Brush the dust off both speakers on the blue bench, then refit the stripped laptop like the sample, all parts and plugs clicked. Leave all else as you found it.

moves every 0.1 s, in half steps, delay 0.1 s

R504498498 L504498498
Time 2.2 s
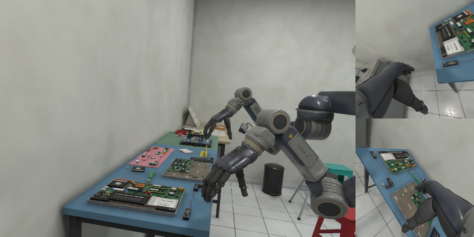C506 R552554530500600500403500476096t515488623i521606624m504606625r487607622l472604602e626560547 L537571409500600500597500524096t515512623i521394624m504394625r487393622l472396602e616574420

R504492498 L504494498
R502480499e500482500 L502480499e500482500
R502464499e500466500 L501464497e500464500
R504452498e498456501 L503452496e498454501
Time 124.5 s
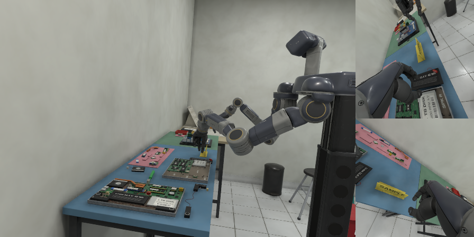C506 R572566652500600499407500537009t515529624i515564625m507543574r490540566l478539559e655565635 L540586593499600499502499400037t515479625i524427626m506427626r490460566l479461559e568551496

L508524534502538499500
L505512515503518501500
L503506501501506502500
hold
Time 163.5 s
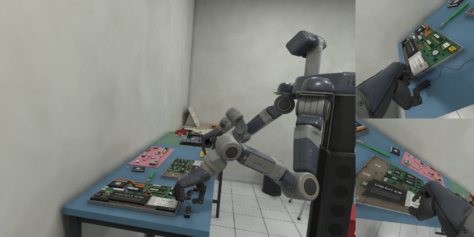C506 R546580562499600500410499544006t515532624i515561626m506544574r490540566l478539560e603563612 L514596442500600500599500486014t517474606i517433608m507456574r490460566l479461559e609577448

R538484615e583510563
R538482615500498500500e588510554
R538482615500498500500e590508544
R537482613500498500500e590504535
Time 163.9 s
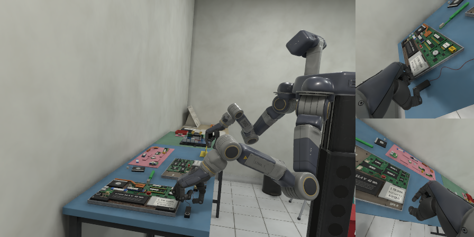C506 R553576587500600500409500542006t515532624i515561626m506544574r490540566l478539560e622566627 L514596442500600500599500487014t517474606i517433608m507456574r490460566l479461559e609577448

R537482613e588500527
R538482615502498499500e582498521
R536484616e575496516
R535484614500498500500e567492513
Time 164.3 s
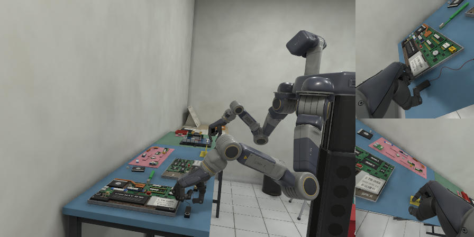C506 R561573612500600500408500540006t515532624i515561626m506544574r490540566l478539560e641566633 L514596442500600500599500487014t517474606i517433608m507456574r490460566l479461559e609577448

R537482613500498500500e559490510
R537482613500498500500e550486511
R535484605500498500500e541484511
R531486592502498499500e530482511
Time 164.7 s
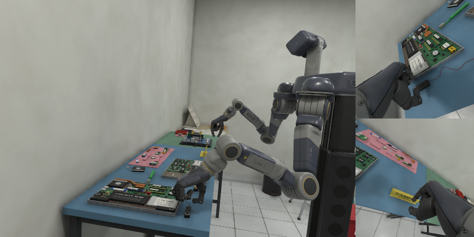C506 R568569638500600499408500539006t515532624i515561626m506544574r490540566l478539560e655564636 L514596442500600500599500487014t517474606i517433608m507456574r490460566l479461559e609577448

R522490561502498499500
R511494530
R505498509
R503498501
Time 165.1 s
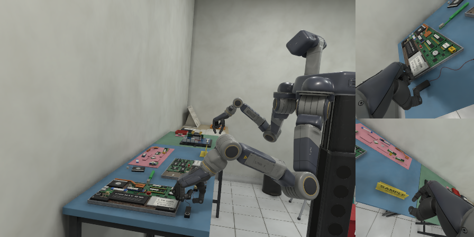C506 R572567652500600500407500537006t515532624i515561626m506544574r490540566l478539560e659561638 L514596442500600500599500487014t517474606i517433608m507456574r490460566l479461559e609576448

hold
hold
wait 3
R501500497
hold
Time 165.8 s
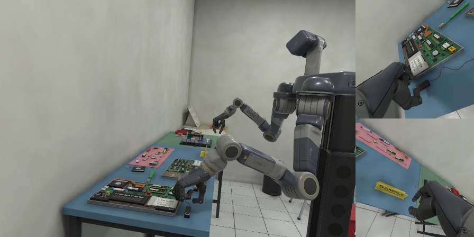C506 R572567652500600500407500537006t515532624i515561626m506544574r490540566l478539560e659561638 L514596442500600500599500487014t517474606i517433608m507456574r490460566l479461559e609576448

hold
hold
L501524497500502500500
L501546497
L504540498500502500500
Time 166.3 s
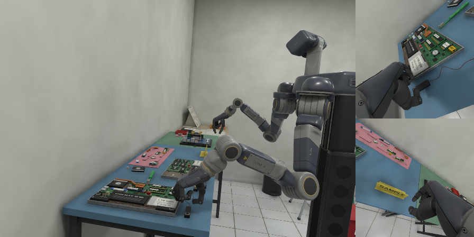C506 R572567652500600500407500537006t515532624i515561626m506544574r490540566l478539560e659561638 L514598442500600500599500486014t517474606i517433608m507456574r490460566l479461559e609577448

L504522498
L502510499
Li500498501
hold
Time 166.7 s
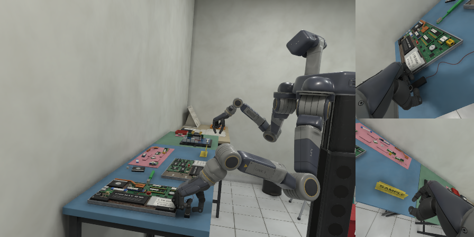C506 R573567652500600500407500537006t515532624i515561626m506544574r490540566l478539560e659561638 L514603442499600499599501485014t517474606i518434607m507456574r490460566l479461559e611578450

Li499498501
Lt500496500i500503501
L502506499501500497500t500495500i500504501
R501498497 L502506499
Lt500497500i500505500
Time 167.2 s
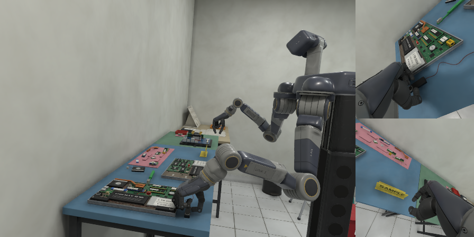C506 R572567652500600500407500537006t515532624i515561626m506544574r490540566l478539560e659561638 L514603442499600500599501485010t517471606i517435608m507456574r490460566l479461559e611578450

Lt500498500i501505500
Lt500498500i501505500
Lt500498500i501506500
Lt500497500i500505500
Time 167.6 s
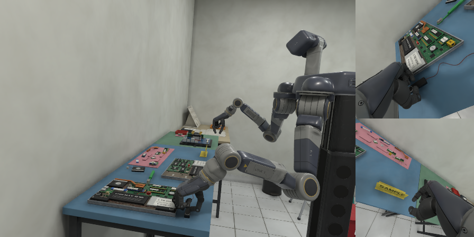C506 R572567652500600500407500537006t515532624i515561626m506544574r490540566l478539560e659561638 L514603442499600500599501485005t517468606i518439608m507456574r490460566l479461559e611578450

Li499500500
Lt500497500i500499500
Lt500497500
Lt500497500
Lt500497500
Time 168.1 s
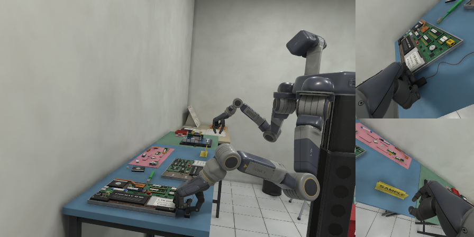C506 R572567652500600500407500537006t515532624i515561626m506544574r490540566l478539560e659561638 L514604442500600500599500485000t517463606i518441608m507456574r490460566l479461559e611578450

hold
Lt500498500
Lt500497500
hold
Lt500497500
Lt500502500
